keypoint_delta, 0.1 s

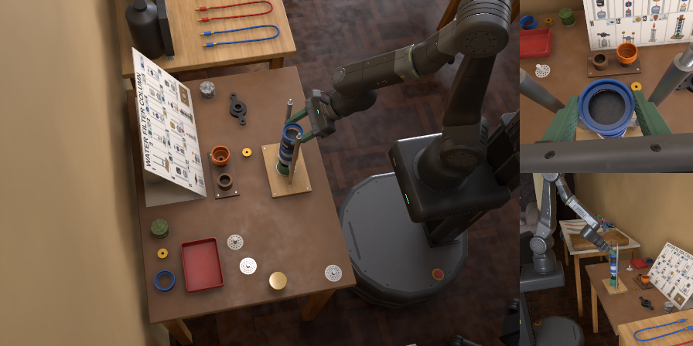R 134 1251 726, -72 68 -14, -19 0 98, 59. Base. Camera 1499, 3 90 43, 100 -3 0

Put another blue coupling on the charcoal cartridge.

R498506500498499511502499489 B500500500
